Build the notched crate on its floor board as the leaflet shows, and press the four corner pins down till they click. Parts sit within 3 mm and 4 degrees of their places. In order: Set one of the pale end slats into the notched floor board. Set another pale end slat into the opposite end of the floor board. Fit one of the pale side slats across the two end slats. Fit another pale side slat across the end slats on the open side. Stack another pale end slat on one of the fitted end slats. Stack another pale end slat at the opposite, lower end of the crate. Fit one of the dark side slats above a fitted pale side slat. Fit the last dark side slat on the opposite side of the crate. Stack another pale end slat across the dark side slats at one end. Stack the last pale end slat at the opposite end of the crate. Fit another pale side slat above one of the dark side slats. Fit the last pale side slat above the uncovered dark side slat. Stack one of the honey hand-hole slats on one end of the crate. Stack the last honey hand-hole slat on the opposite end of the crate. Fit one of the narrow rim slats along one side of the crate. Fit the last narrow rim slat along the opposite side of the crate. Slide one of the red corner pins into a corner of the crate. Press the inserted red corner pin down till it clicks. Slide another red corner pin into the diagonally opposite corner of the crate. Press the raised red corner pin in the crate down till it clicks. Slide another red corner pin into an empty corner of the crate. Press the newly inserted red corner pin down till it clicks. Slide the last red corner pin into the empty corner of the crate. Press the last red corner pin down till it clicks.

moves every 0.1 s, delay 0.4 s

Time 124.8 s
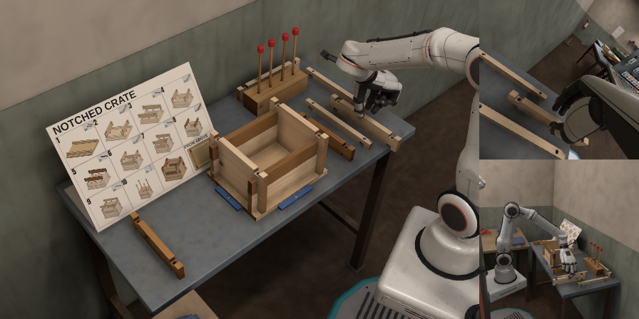C546 R596760556500600500577500564026t522543676i533590678m509590678r486557593l470555585e623643455

R500505500i500496500m500495500
Rt500504500i500495500m500496500
Rt500503500i500495500m500496500
Rt500503500i500495500m500495500
Rt499499500i500498500m500501500
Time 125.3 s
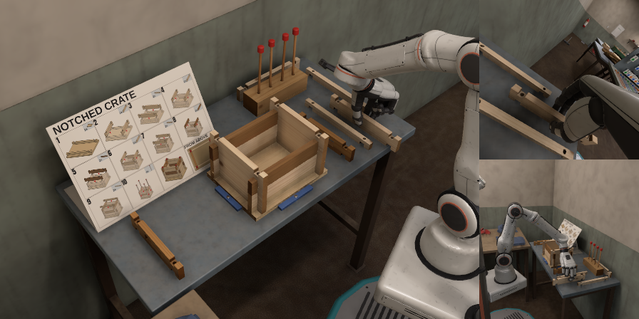C546 R596768556500600500577500564019t522546676i533587678m509585677r486557593l470555585e620645459

Rt500510497i499496498m500496498r500500499l500501499
Rt502520494i498492497m499492496r500500496l501500496
Rt503527490i498489495m499487494l501501496
Ri498488496r500500496l501501496
R500497499t503525491i498487495m499487494r500500496l501501496
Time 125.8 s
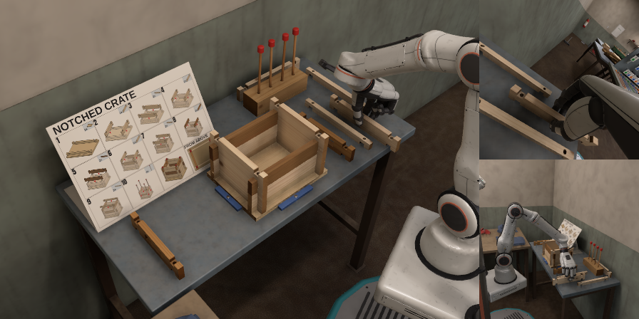C546 R596768556500600500577500564014t522547677i534582678m509583678r486557593l470555584e620645459

R500486499r500500496
R500473499500498500500r499501496l500501497
R496459498500491500500r499501496l500501497
R491452496500484500500
R480449491500479500500r500501497l500501497
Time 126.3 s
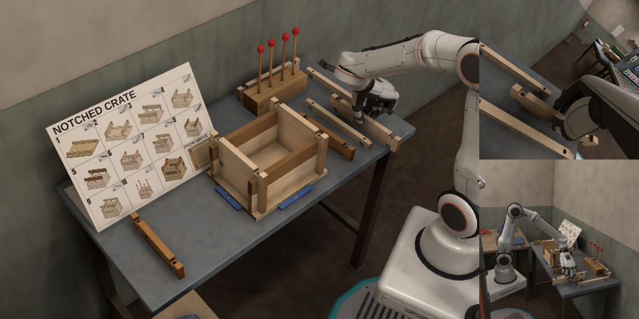C546 R596767556500600499577500564010t522551676i533582678m509582678r486557587l470557578e620645459

R470450487500477500500
R461455484500476500500
R456461483500476500500r499502498l500501499
R451467481499476500500
R448471480499476501500
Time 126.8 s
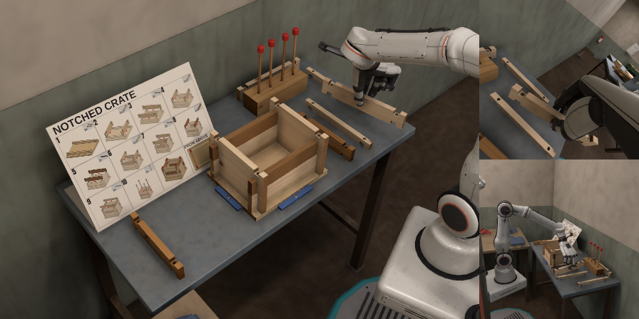C546 R590744553500600500558500581010t522551676i533582678m509582678r486558582l469558574e629642446

R446477479499476501500
R445480478499476501500
R445484478499476502500
R444487478499476502500
R442490478500476502500
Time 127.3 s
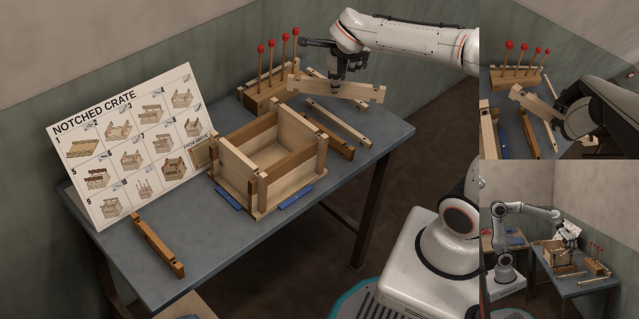C546 R564725543502600500517500599010t522551676i533582678m509582678r485560580l469560573e635642438

R442493478500476502500
R443497478499476502500
R445502478499477502500
R452509481499479502500
R462516485499483502500
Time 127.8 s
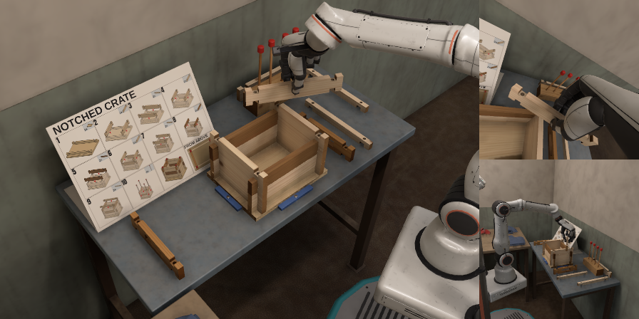C546 R533717531502600500472500596010t522551676i533582678m509582678r485560580l469560572e632642441

R478519492499489502500
R492518497499495502500
R499511500
hold
hold
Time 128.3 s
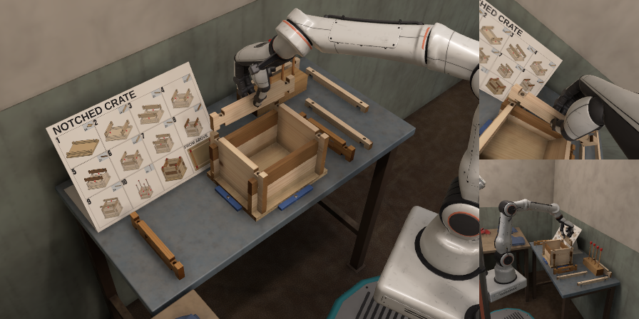C546 R508721521502600500438501579010t522551676i533582678m509582678r485560580l469560572e622643447

R502500500500500501500
hold
R501499500
hold
R501502500500500501500
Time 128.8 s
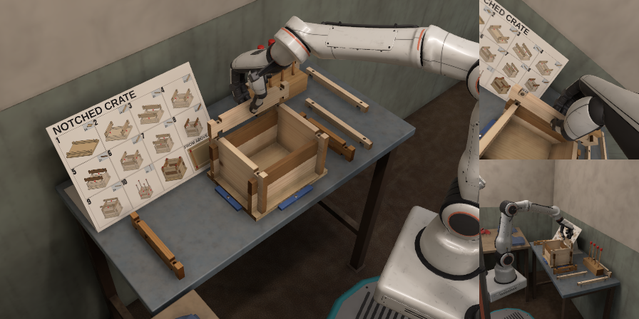C546 R507725521501600500436501577010t522551676i533582678m509582678r485560580l469560572e620643448

R501504500501499501500
R501505500501499501500
R501504499
R501504500
R501504500
R501505500
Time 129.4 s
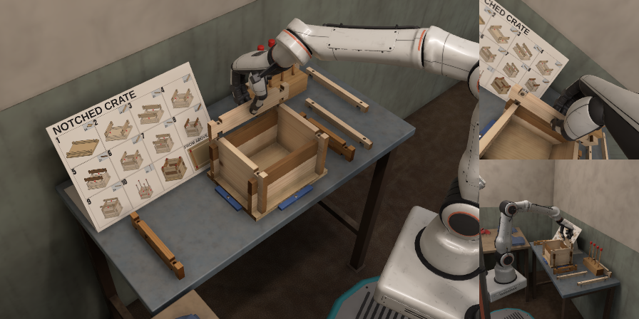C546 R507727521499600500436500577010t522551676i533582678m509582678r485560580l469560572e621643447

R501505500
R501504500
R501504500
R501504500
R501504500
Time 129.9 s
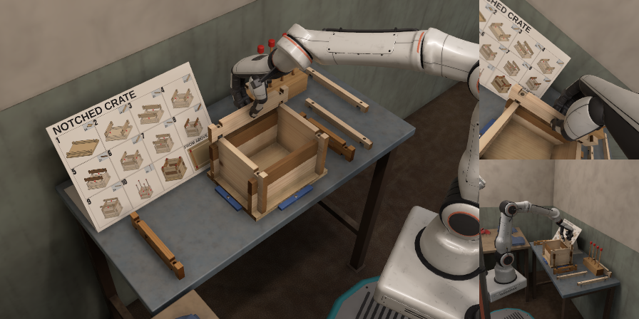C546 R507729521499600501435499576010t522551676i533582678m509582678r485560580l469560572e621643447

R501504500
R501504500
R501505500t502523492r500501499
R501503499t501511497i499494498m500494498r500501500
Rt500499500i500501500m500500501r500499500
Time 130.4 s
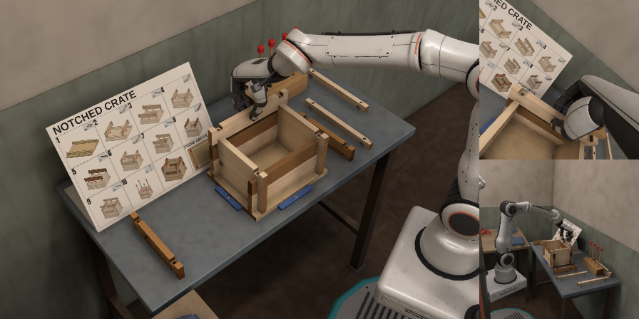C546 R507732521499600501435499576010t522551676i533582678m509582678r485560580l469560572e620643448

R501500500m500501500r500499500
Rt500499500i500502500m500502500
Rt500499500i500502500m500502499
Rt500497500i500503500m500503500
Rt500495500i500504500m500505500r500498503l500500503
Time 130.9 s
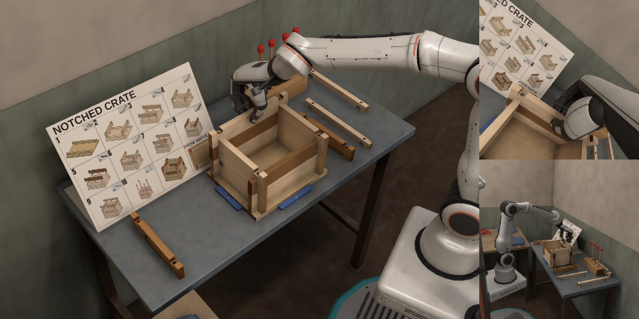C546 R507734521499600501436499576012t522550676i534583678m509583678r486560580l469560572e620643448

Ri500504500r500498509l501497507
Rl501498504
Rl501498506
Rr500500503l501499506
Rr500500503
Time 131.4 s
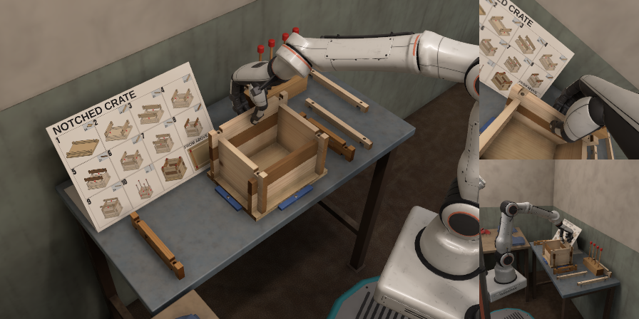C546 R507735521499600501435499576020t521546676i534587678m509587678r486559580l469559573e620643448

Rr500500503
Rr500500503l500499501
hold
R501491499
R502479498r500500501l501500500
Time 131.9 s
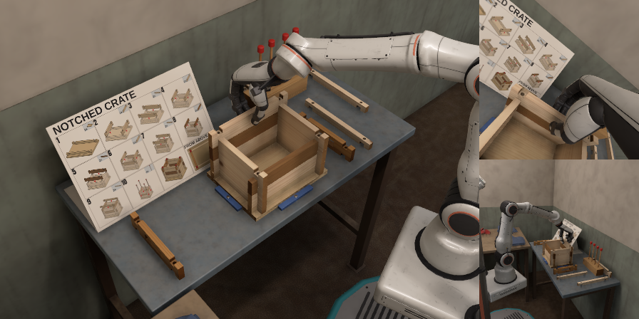C546 R507734521499600501435499576025t521543676i534590678m509590678r486557590l470556583e620643448

R509467499502500501500
R518460501503500502500
R525455509503500503500
R529456522503500502500
R529460534503500502500
R528465540503500503500
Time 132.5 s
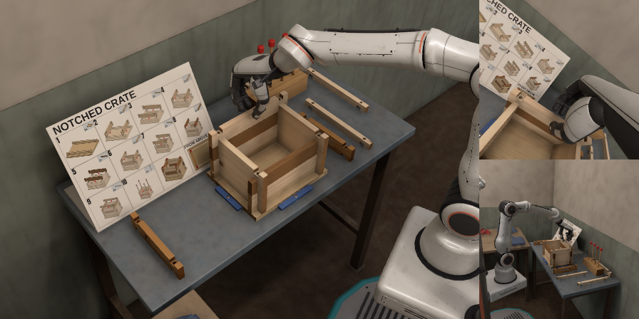C546 R508727521498600502435498576025t521543676i534590678m509590678r486557594l470555584e623642446

R527470544504500503500
R526474548504500502500
R526479551504501502500
R525483553504501503500
R524488554504500503500
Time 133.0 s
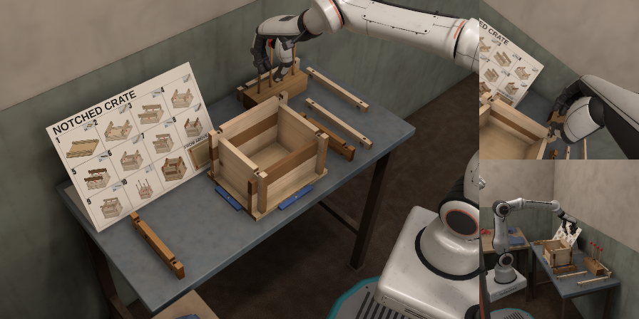C546 R522705535492599508436489576025t521543676i534590678m509590678r486557594l470555584e632642441

R523494555505500503500
R521501556505501503500
R520506556505501503500
R518513554505501503500
R516520553505501503500
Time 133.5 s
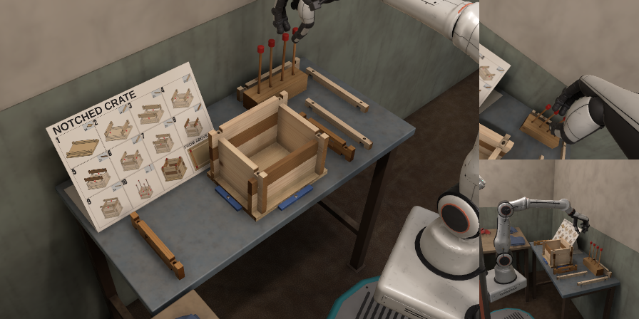C546 R535694563487598513436481575025t521543676i534590678m509590678r486557594l470555584e627642447

R513528549504501503500
R511535546505500503500
R508542542505500504500
R506547536505501504500
R503551530505501503500
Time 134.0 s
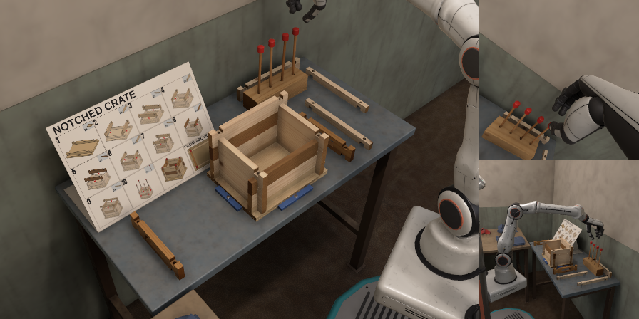C546 R545698593482596520438473573025t521543676i534590678m509590678r486557594l470555585e622645464

R500554525505501503500
R499554519504501503500
R498552514504500503500
R496549510504500503500
R495546507503501503500
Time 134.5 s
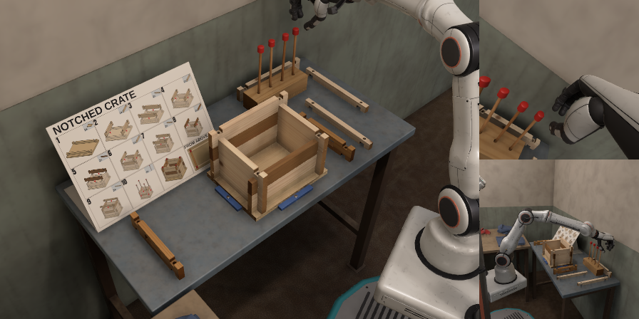C546 R549721616477593527439464571025t521543676i534590678m509590678r486557594l470555585e619653482

R496541505503501502500
R497530501502500501500
R497518498
R498507498
hold
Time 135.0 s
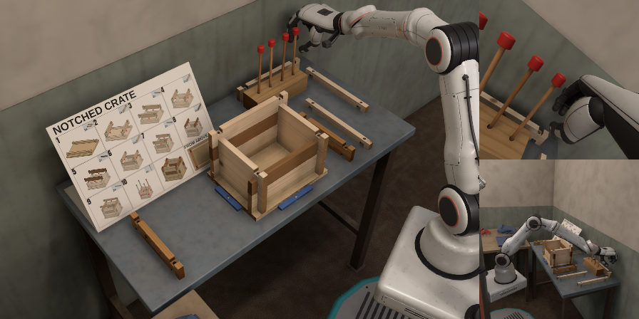C546 R548749625472590533442457569025t521543676i534590678m509590678r486557594l470555585e616662494

R500499498
hold
hold
hold
hold
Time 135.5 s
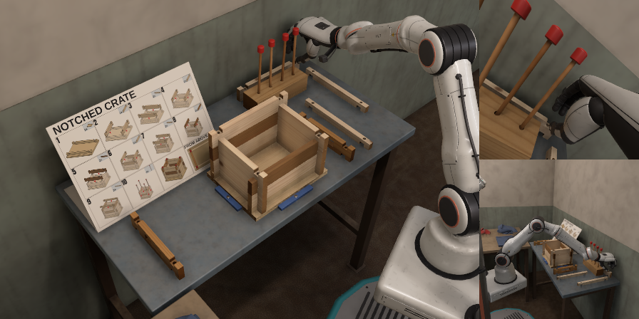C546 R547758626471590534443456569025t521543676i534590678m509590678r486557594l470555585e615665498

R500498498
hold
R500498498
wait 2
R498501500500500501500
R496503502
R497508501500499501500
R499511500
R501514499
R501513499
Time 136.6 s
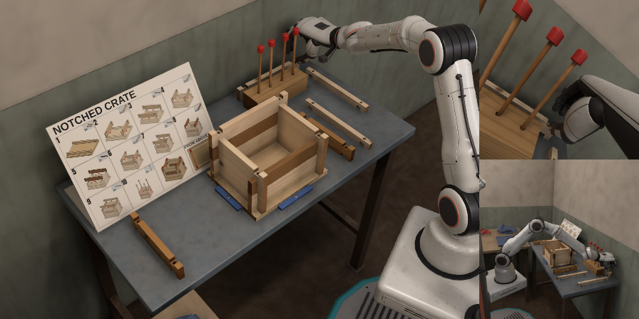C546 R547758626471589534443455569025t521543676i534590678m509590678r486557594l470555585e615665498

R501511499
R500509499
R500507499
R500505499
R501504499
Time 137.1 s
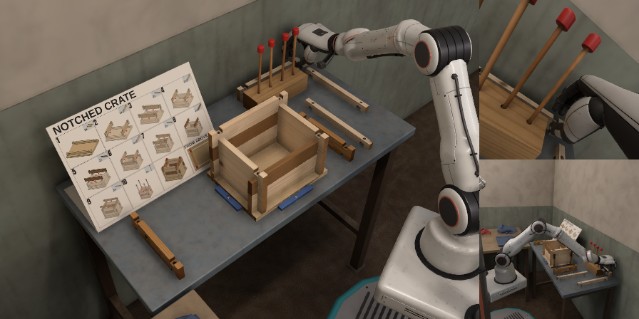C546 R546765626470589534442455568025t521543676i534590678m509590678r486557594l470555585e614668501

R501503499t500501500i500498500m500497500
R501502499t500504500i500496500m500495500
R500501498i500496500m500495500
R500500498t500503500i500496500m500494499
Rt500498500i500496500m500499499
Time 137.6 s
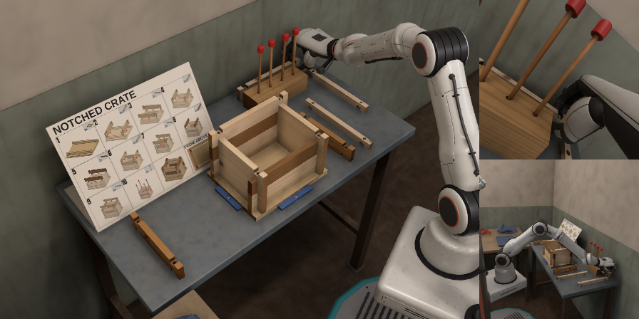C546 R546769626470589534443455568025t521543676i534590678m509590678r486557594l470555585e613670503

Ri500495500
Ri500495500m500501500
Rt500504499i500498499m500499500
Rt501515497i499495498m499494498r500500497l500501497
Rt502524492i498491496m499489495r500500496l501500496
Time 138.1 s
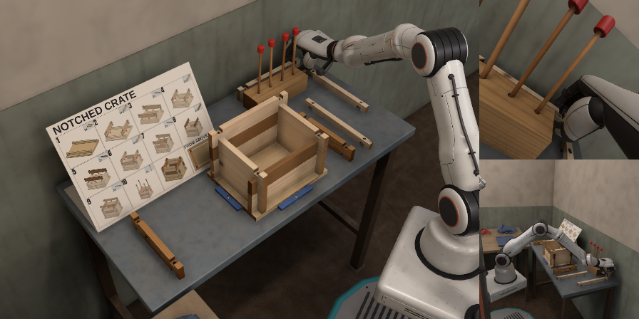C546 R546770626470589534443455568017t521546676i534584678m509584678r486557594l470555585e613670503

Rt503525491i497488495m499489495r500500496l501501496
R501496499t503524492i497487495m500489495r500500496l501501496
R501485498r500500496
R502471497r500501496l500501497
R503457496i498488496r500501496l500501497
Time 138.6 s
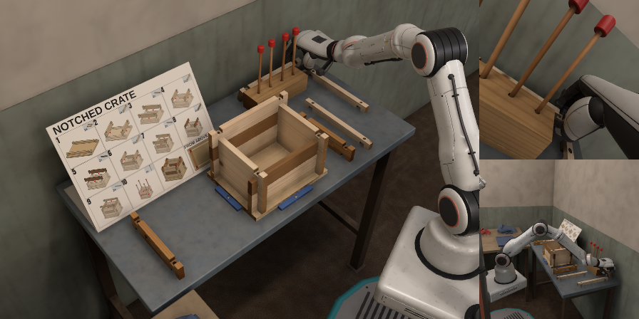C546 R546771626470589534443455568012t521549676i534581678m509582677r486557591l470556582e613670503

R503449496
R502442496r500501496l500501497
R502439496
R501436497
R502436497r499502498l500501498
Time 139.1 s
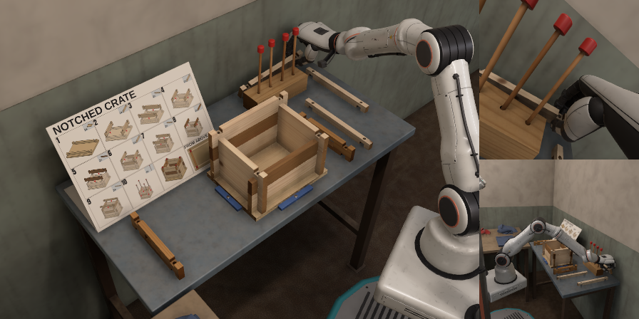C546 R546763626470589534443455568010t521549676i533580677m509581676r486558586l470557577e615666499

R505436494500500500500
R510438489
R518445480
R526455471499502500500
R530473466496507497500
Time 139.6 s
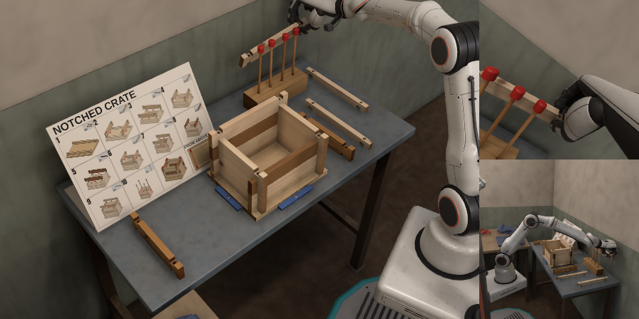C546 R547731625470589534443455568010t520549676i533580677m510581676r486559581l469559574e618657488

R531487464492511495500
R531500464490514494500
R531507464489516493500
R532514463489517493500
R535519462489519494500
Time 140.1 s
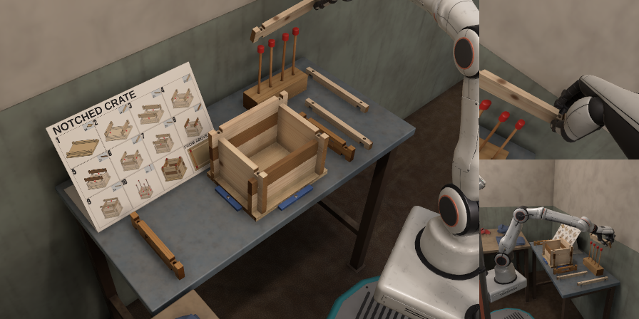C546 R558702614473590534445456571010t520549676i533580677m510581676r486560580l469559572e624648471

R536525460489520496500
R537530459489520497500
R536534461491520497500t505524492r500501499
R535537462493520497500
R534538462495520498500
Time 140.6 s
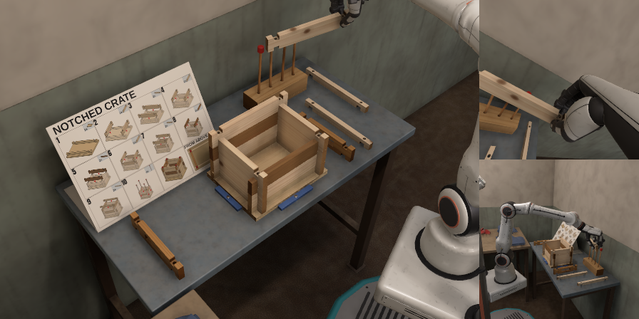C546 R576706594491597523467475591010t520549676i533580677m510581676r486560580l469559572e629642452

R533539462497520499500
R532541463499520498500
R531543464501521498500
R528546466503521498500
R525548469504520497500
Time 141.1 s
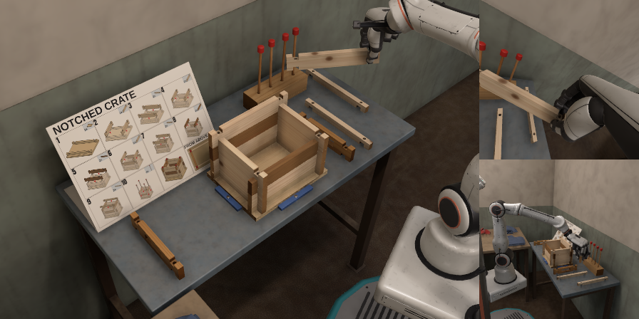C546 R596724572499599513504487599010t521549676i533580678m509581676r486561579l469559572e634642435

R521549473504518496500
R515547480503517496500
R509542487503514496500
R504533493502508497500
R501521496500504499500
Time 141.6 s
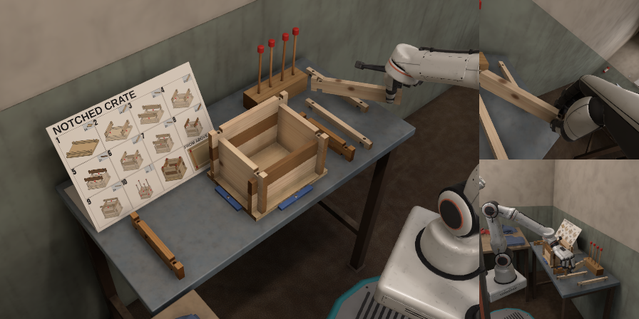C546 R613746554507598517540482590010t521549676i533580678m509581676r486561579l469559572e638643427

R501509498
hold
R500500499
hold
hold
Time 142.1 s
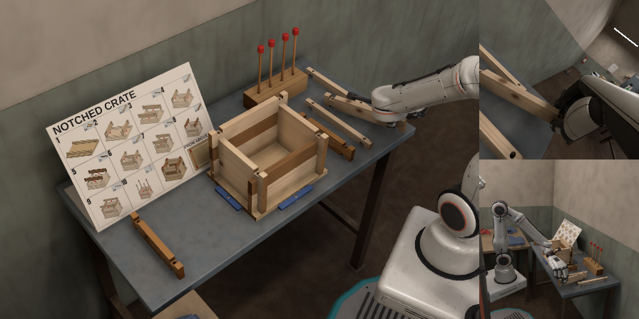C546 R618765548515597521557474578010t521549676i533580678m509581676r486561579l469559572e633642440

R500500500
R500501501
hold
hold
R500500500
hold
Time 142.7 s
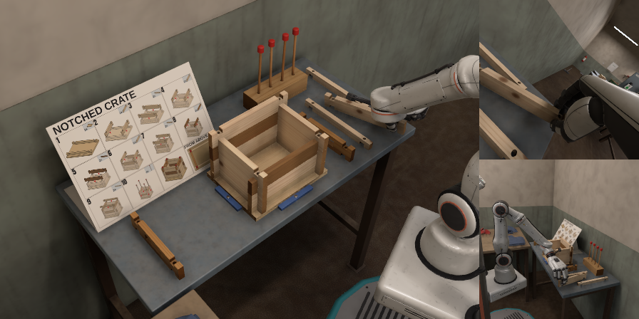C546 R618766548515597520557475578010t521549676i533580678m510581676r486561579l469559572e632642440

hold
R502501500499499503500
R503503500497499507500
R503504500495499509500
R502504500496499508500
R502504500498499505500
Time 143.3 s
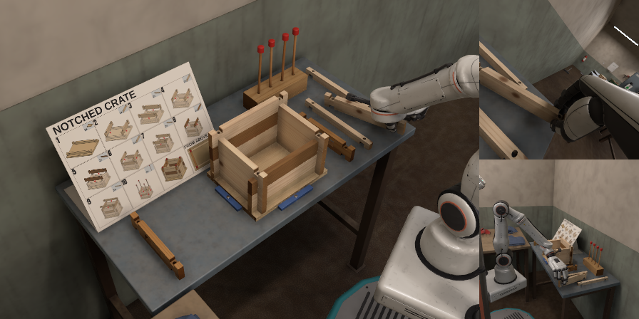C546 R618766548515597520557475578010t521549676i533580678m510581676r486561579l469559572e632642441

R501505500
R500505500
R500504500t502516495i499493498m499494498
Rt500504499i500498499m500498499
Rt500499500i500501500m500501500
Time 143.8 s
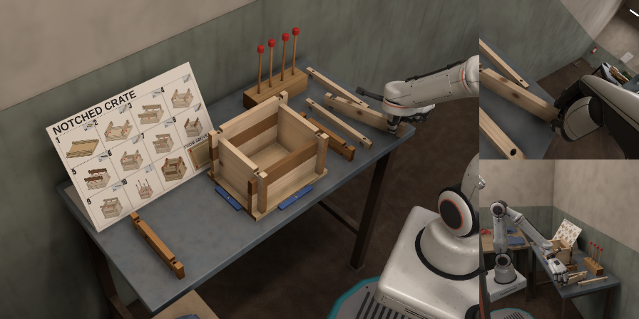C546 R619769548503599514558487580010t522549676i533580678m509581676r486561579l469559572e633642438

Rt500499500i500501500m500501500
Rt500498500i500502500m500502500
Rt500498500i500502500m500502500
Rt500495500i500507500m500505500r500499502l500499502
R500500500t500497500m500506501r500495505l501496504
